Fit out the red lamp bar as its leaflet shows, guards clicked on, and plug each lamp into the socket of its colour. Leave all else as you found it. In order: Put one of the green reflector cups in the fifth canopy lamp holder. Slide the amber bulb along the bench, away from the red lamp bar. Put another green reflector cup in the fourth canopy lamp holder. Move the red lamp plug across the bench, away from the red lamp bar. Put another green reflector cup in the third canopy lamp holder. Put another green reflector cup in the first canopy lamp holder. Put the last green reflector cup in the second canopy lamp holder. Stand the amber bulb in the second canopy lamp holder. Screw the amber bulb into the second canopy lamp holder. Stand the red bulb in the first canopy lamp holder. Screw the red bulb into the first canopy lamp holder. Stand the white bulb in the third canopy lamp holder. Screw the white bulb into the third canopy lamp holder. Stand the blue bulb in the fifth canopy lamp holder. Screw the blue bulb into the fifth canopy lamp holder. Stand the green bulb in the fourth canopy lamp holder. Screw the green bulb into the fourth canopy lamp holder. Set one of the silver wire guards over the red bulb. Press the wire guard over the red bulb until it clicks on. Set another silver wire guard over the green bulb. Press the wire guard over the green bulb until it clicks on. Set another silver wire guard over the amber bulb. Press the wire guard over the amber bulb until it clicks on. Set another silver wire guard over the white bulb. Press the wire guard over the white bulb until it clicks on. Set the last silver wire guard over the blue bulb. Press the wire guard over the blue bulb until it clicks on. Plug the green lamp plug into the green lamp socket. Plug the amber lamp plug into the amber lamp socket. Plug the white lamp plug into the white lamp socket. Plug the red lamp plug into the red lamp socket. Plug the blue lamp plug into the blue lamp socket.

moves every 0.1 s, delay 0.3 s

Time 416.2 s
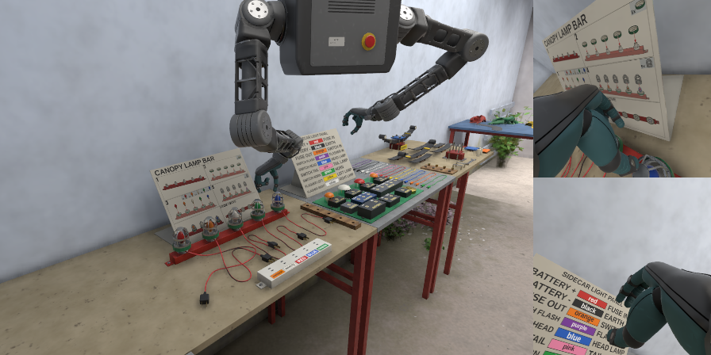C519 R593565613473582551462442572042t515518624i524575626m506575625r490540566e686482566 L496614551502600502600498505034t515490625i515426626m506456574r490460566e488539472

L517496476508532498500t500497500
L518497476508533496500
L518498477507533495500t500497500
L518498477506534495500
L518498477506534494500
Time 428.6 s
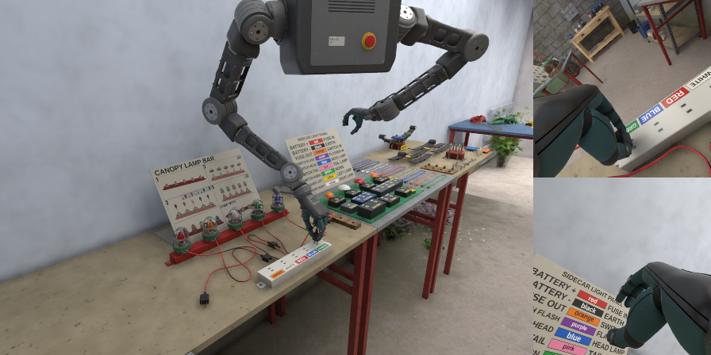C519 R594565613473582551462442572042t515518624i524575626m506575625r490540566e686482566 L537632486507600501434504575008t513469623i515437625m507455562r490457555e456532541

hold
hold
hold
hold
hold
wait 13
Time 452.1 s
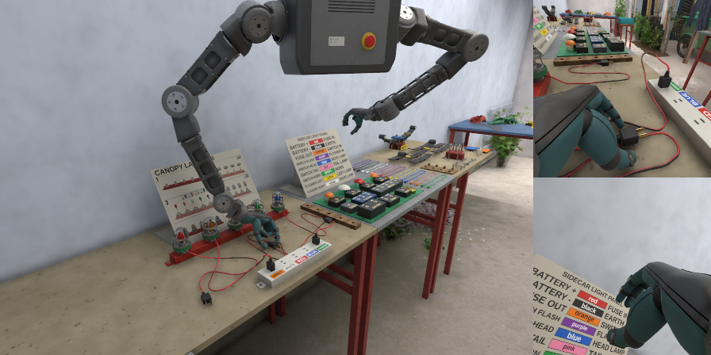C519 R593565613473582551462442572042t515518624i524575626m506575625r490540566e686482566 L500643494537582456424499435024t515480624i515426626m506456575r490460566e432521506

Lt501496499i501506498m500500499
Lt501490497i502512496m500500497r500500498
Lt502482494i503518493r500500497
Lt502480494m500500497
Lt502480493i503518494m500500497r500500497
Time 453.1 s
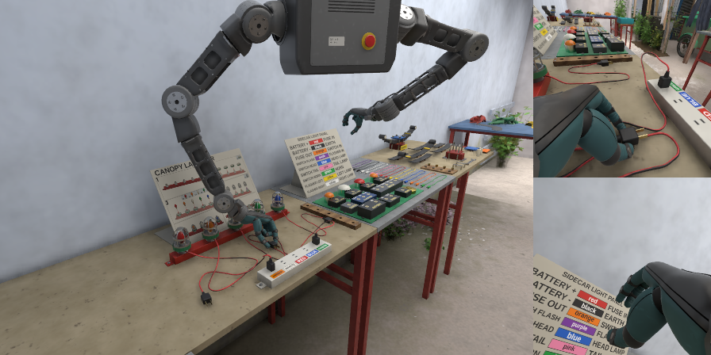C519 R593565613473582551462442572042t515518624i524575626m506575625r490540566e686482566 L500643494537582456424499435009t515470624i516437625m506456569r490460561e432521506

L500484500
L500479500m500500497r500499498
L500476500
L500474501
L501474500m500499498r500498499
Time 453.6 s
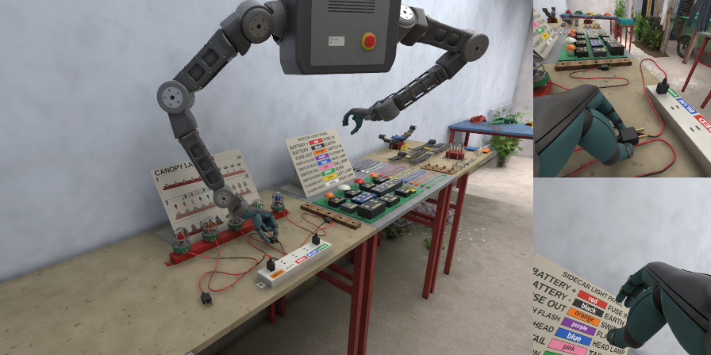C519 R593565613473582551462442572042t515518624i524575626m506575625r490540566e686482566 L500638494537582456424499435009t515470624i516437625m506456565r490459557e429518505

L501473500
L500474500
L500475501500499499500
L500478500
L501481500
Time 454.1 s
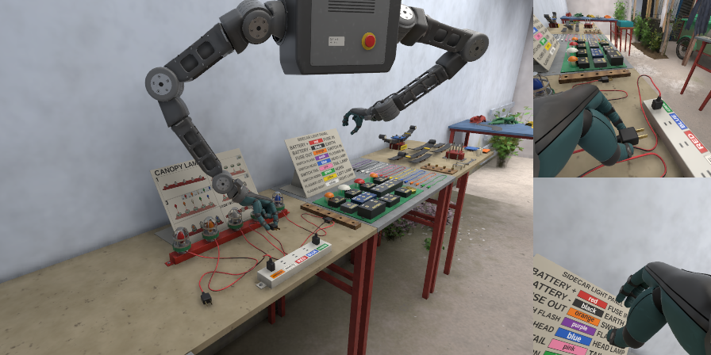C519 R593565613473582551462442572042t515518624i524575626m506575625r490540566e686482566 L500624495536582456424499435009t515470624i516437625m507455562r490457556e422508503

L501485500
L500490501
L500495499
L500498500
hold
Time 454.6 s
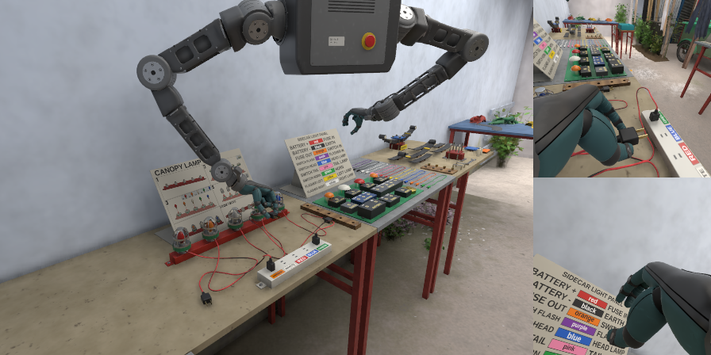C519 R593565613473582551462442572042t515518624i524575626m506575625r490540566e686482566 L500615495537582456424500434010t515470624i516437625m507455562r490457556e417500501

hold
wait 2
B502495505
B506486513
B512474523
B517462532
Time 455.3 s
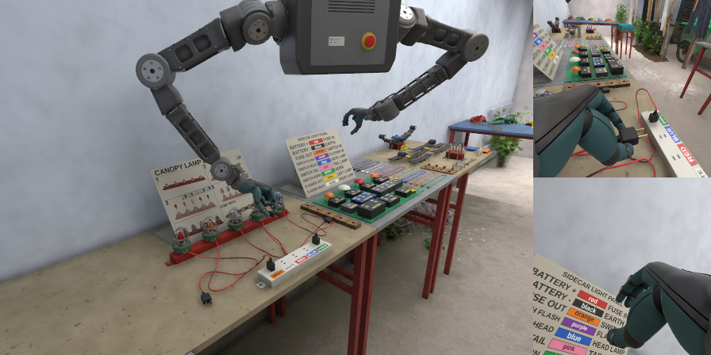C519 R593565613473582551462442572042t515518624i524575626m506575625r490540566e686482566 L500614495537582456424500434010t515470624i516437625m507455562r490457556e417499501

B520452540
B522444547
B523438552
B522434555
Lt504481494 B519432556
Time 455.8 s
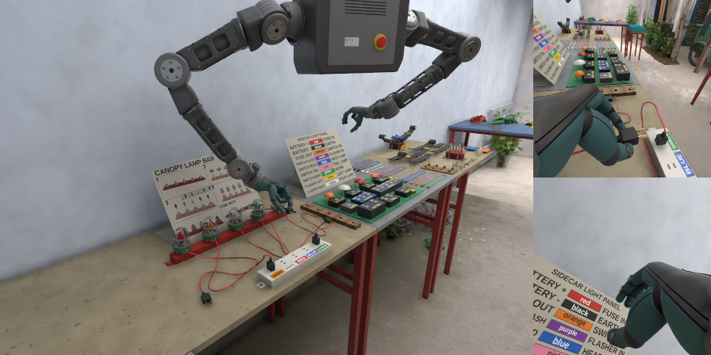C519 R597565629468582548455442568042t515518624i524575626m506575625r490540566e693482587 L516614501542582460431500427010t515470624i516437625m507455562r490457556e430499499

B516432555
B513435552
B510440547
B506448541
B503458534
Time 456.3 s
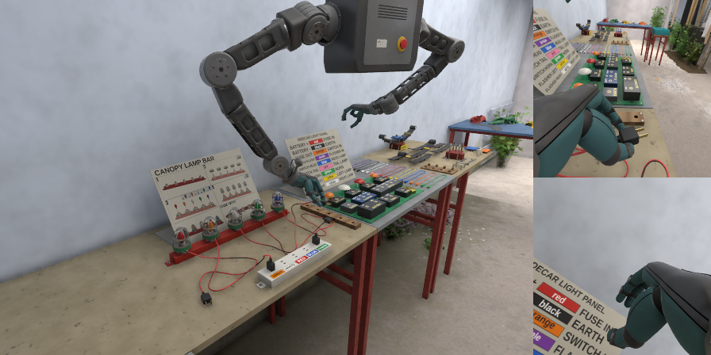C519 R603565656459582541443442558042t515518624i524575626m506575625r490540566e705482633 L548614516548582469447500416010t516471624i516437625m507455562r490457556e463499498

B502469526
B501481516
Lt501481494
hold
hold
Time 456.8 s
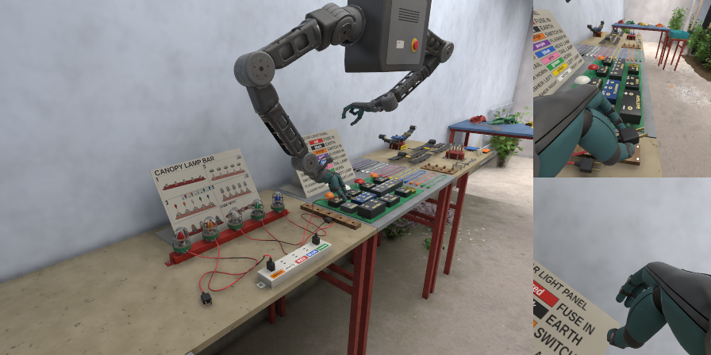C519 R607565672455582535436442551042t515518624i524575626m506575625r490540566e711482665 L570614526552582475457500410010t516471624i516437625m507455562r490457556e490499498

hold
hold
hold
L497498496501498502500
L494495492502496505500
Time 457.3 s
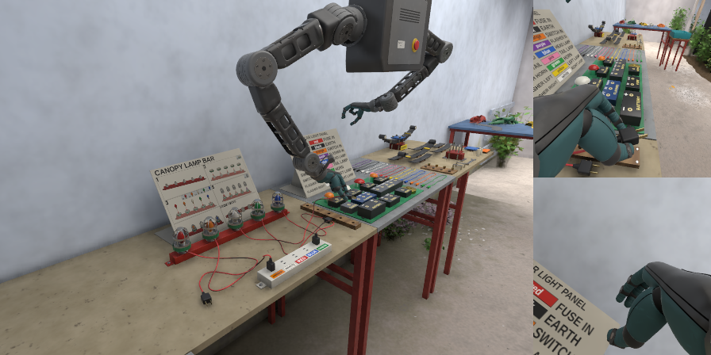C519 R607565672454582535436442551042t515518624i524575626m506575625r490540566e711482667 L571614526552582475458500409010t515470624i516437625m507455562r490457556e492499498

L490491485503494509500
L486489482505492511500e513474465
L484489478505492513500e513472468
L482489478505491514500e510473476
L483490479504491514500
L482491478504491515500
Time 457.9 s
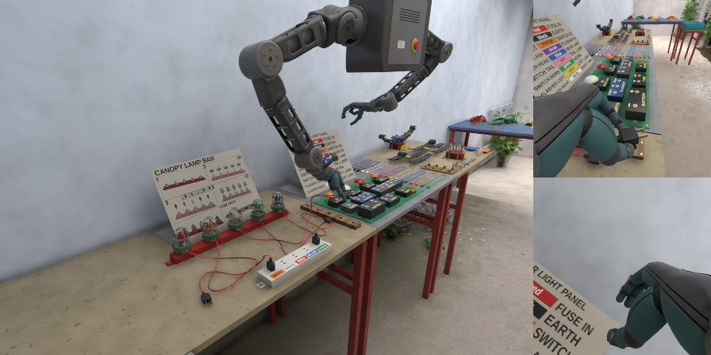C519 R607565673454582535436442551042t515518624i524575626m506575625r490540566e711482668 L567611522545588483465499406010t515470624i516437625m507455562r490457556e496492487

L479490475504490517500
L472489466504486523500
L465490458503483529500
L463493454501481532500
L462496455499481532500
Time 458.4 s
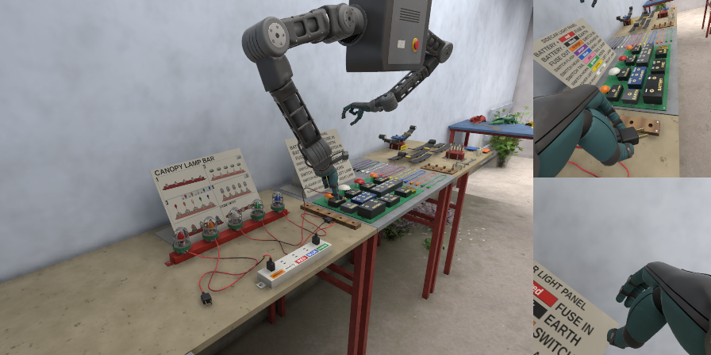C519 R607565673454582535436442551042t515518624i524575626m506575625r490540566e711482667 L557606511524597495481500402010t515470624i516437625m507455562r490457556e499480479

L462498456497481531500
L462499456495481531500
L463502458493481531500
L463505459491482530500
L463508461490482529500
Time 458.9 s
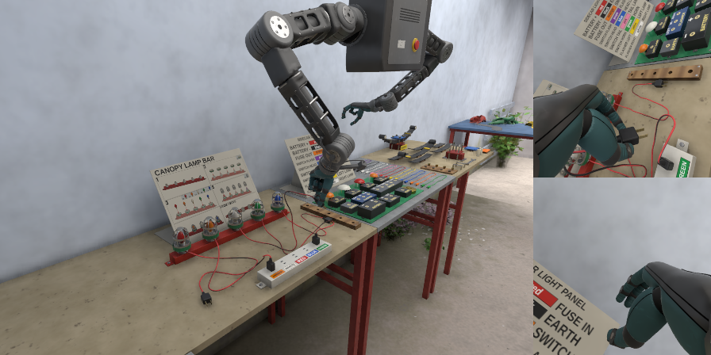C519 R607565673454582535436442551042t515518624i524575626m506575625r490540566e711482667 L537603489474596495513498401010t515470624i516437625m507455562r490457556e502480476

L466510465490483526500
L471512471490485522500
L477511478492488517500
L484508486494492511500
L491505492496495506500
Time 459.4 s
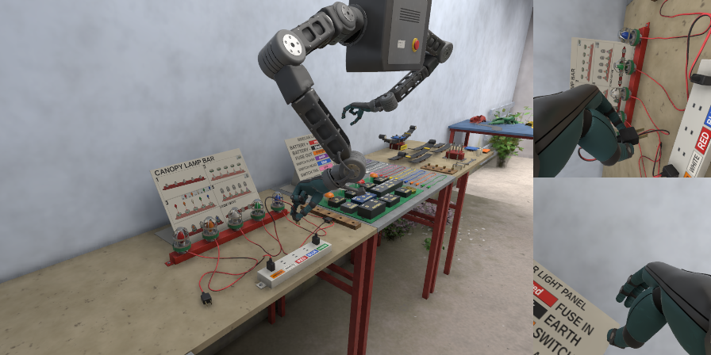C519 R607565673454582535436442551042t515518624i524575626m506575625r490540566e711482667 L517604467437571468544498410010t515470624i516437625m507455562r490457556e510492473

hold
L499501500500499501500
hold
hold
hold
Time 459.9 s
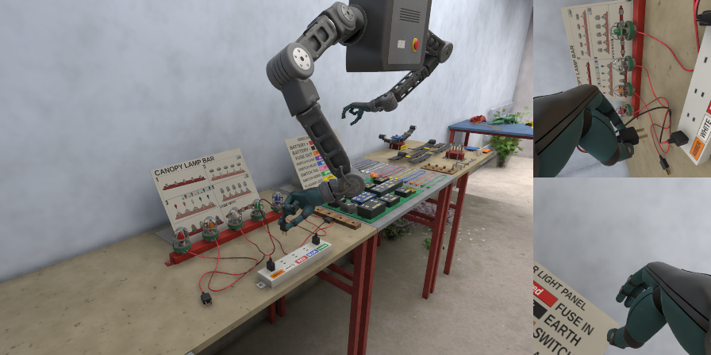C519 R607565673454582535436442551042t515518624i524575626m506575625r490540566e711482667 L509606459431555452556498417010t515470624i516437625m507455562r490457556e515499473

hold
L499501501
hold
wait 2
L500502505500501500500
L500506509501502500500
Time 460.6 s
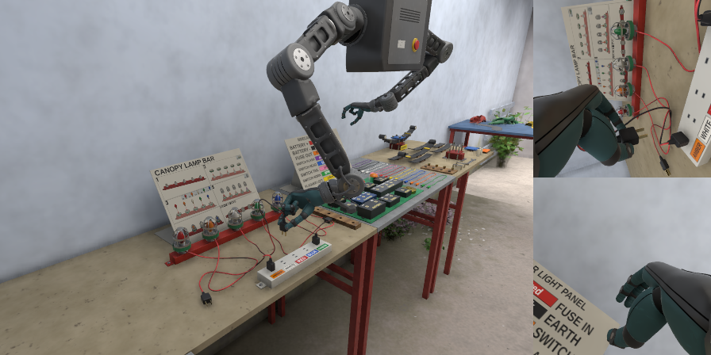C519 R607565673454582535436442551042t515518624i524575626m506575625r490540566e711482667 L509607459431555453556499417010t515470624i516437625m507455562r490457556e515499473

L501514511501503501500
L501520509
L501526506500501500500
L500528503
L500530500
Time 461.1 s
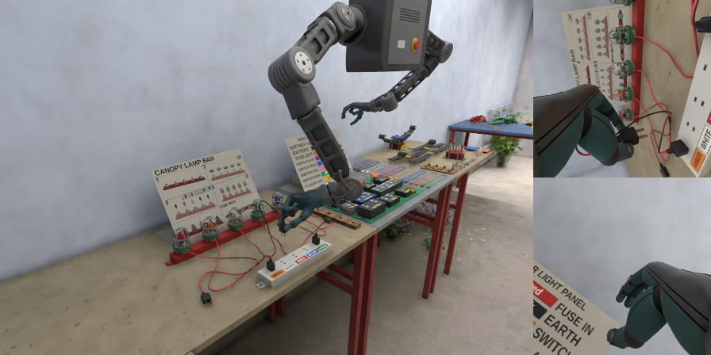C519 R607565673454582535436442551042t515518624i524575626m506575625r490540566e711482667 L509610463429555455554500416010t515470624i516437625m507455562r490457556e516501474

L500528499
L499523496
L499516492
L499508490
L499504491
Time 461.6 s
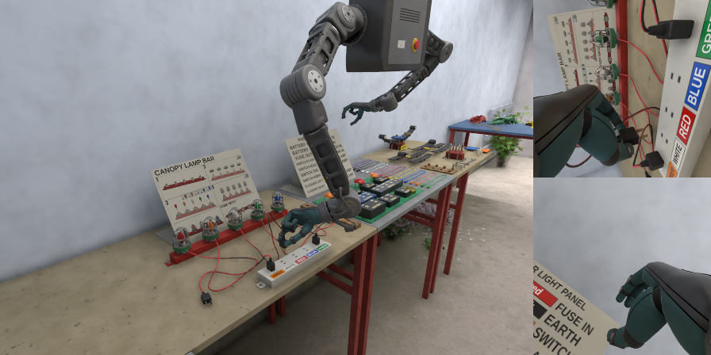C519 R607565673455582535436442551042t515518624i524575626m506575625r490540566e711482667 L509624463429555455553500415010t515470624i516437625m507455562r490457556e524512476

hold
L500500498
hold
hold
hold
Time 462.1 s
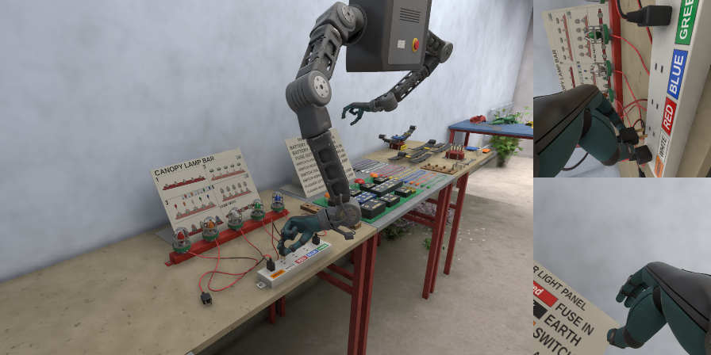C519 R607565673454582535436442551042t515518624i524575626m506575625r490540566e711482667 L509627460429555455554500416010t515470624i516437625m507455562r490457556e528515477

hold
L500503500501501500500
L500506500501501499500
L500509500
L499509500
L499508500
L500506500
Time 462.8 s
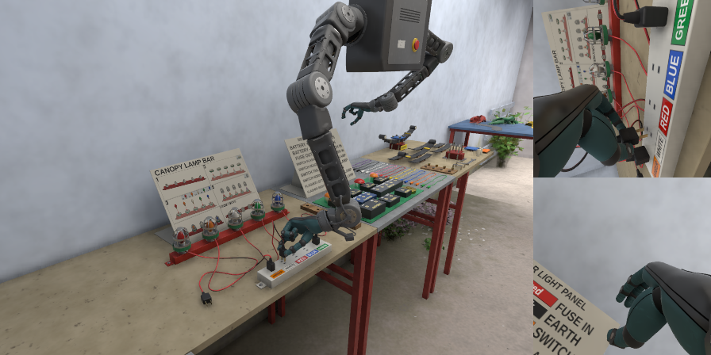C519 R607565673454582535436442551042t515518624i524575626m506575625r490540566e711482667 L509629460430556456553500415010t515470624i516437625m507455562r490457556e529516478

hold
hold
L501502501
hold
Lt504480494i503518494
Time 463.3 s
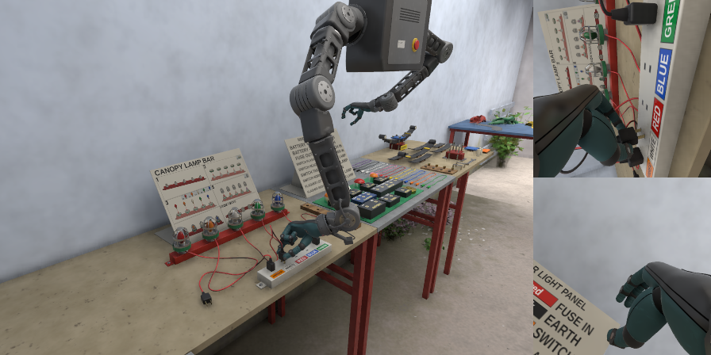C519 R607565672454582535436442551042t515518624i524575626m506575625r490540566e712482667 L508631459429556456553500415009t514470624i515437625m507455562r490457556e531519479

hold
L501501500502500498500t506472489i505526489m500500501
L501501500504500495500t506468487i505530487
L500500499507500491500t506467486i506531486
L499499499512500486500
L499498498517500481500
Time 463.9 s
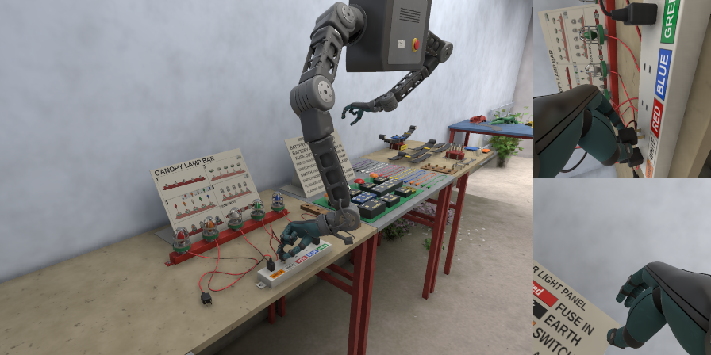C519 R607565673454582535436442551042t515518624i524575626m506575625r490540566e712482667 L508632460430556456553500415009t514470624i515437625m507455562r490457556e531519479

L498498498520500478500
L498498498521500476500
L498498498521500476500e485491501
L498499498521501477500
L497499499520501478500t505468486i507534484
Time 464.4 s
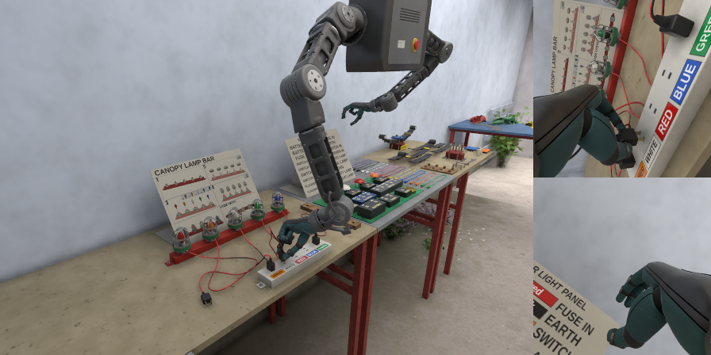C519 R607565672454582535436442551042t515518624i524575626m506575625r490540566e711482667 L508631459446579472554506416008t513469624i515436625m507455563r490457556e523511476

L497499499516500482500
L498500501511500487500
L501501502507500492500
hold
hold
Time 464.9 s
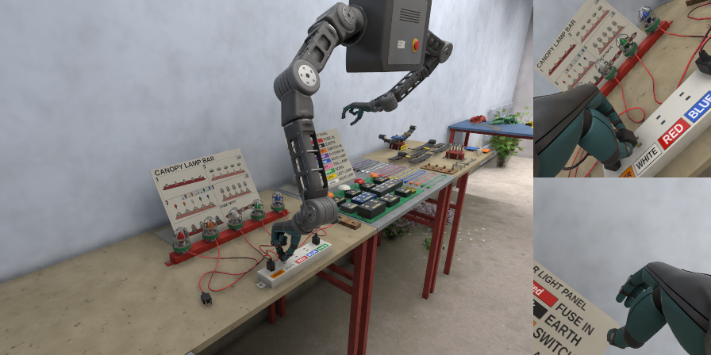C519 R607565672454582535436442551042t515518624i524575626m506575625r490540566e711482668 L507631458480598502557513419008t514469624i515436625m507455563r490457556e520509477

hold
hold
hold
hold
hold
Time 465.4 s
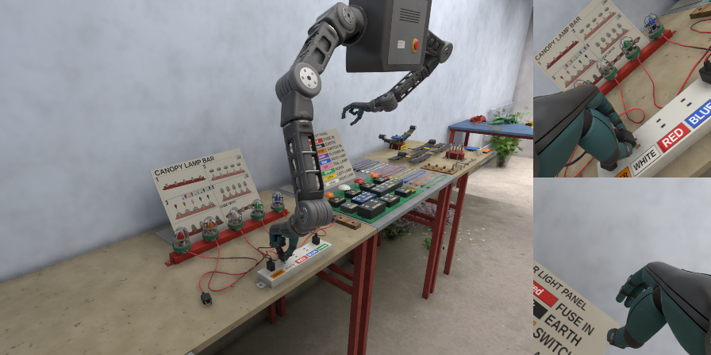C519 R607565672454582535436442551042t515518624i524575626m506575625r490540566e711482668 L508631458487599507558514419008t514469624i515436625m507455563r490457556e521511477

hold
hold
hold
hold
hold
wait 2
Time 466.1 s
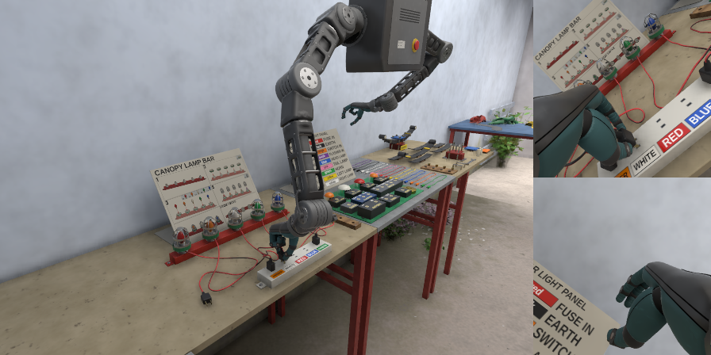C519 R607565672454582535436442551042t515518624i524575626m506575625r490540566e711482667 L508631458486599507558514419008t514469624i515436625m507455563r490457556e521511477

hold
hold
hold
hold
hold
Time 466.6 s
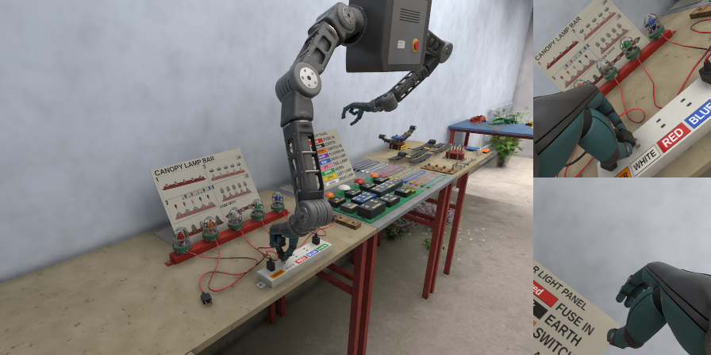C519 R607565672454582535436442551042t515518624i524575626m506575625r490540566e711482667 L508631458486599507558514419008t513469624i515437625m507455563r490457556e521511477

hold
hold
hold
hold
L501501502501500500500
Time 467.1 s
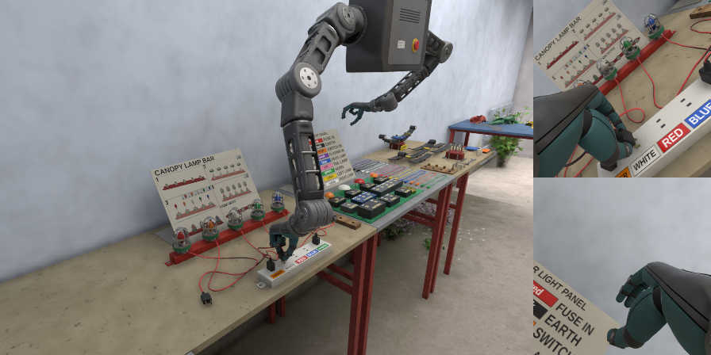C519 R607565672454582535436442551042t515518624i524575626m506575625r490540566e711482667 L508631458487599507558514419008t513469624i515437625m507455563r490457556e521511477

hold
hold
hold
hold
hold
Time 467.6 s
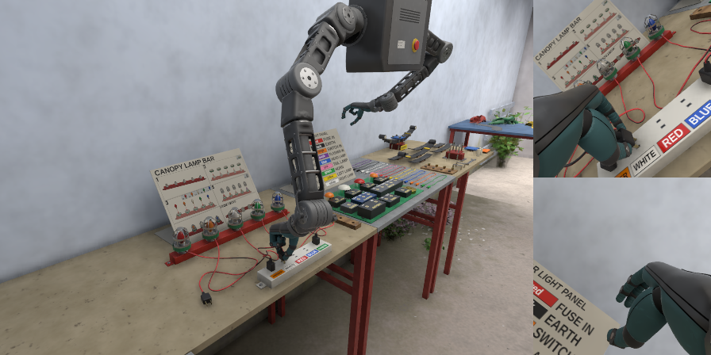C519 R607565672454582535436442551042t515518624i524575626m506575625r490540566e711482667 L508631458487599508558514419008t513469624i515437625m507455563r490457556e521511477

hold
Lt506469487i507533485
hold
hold
Li506532486
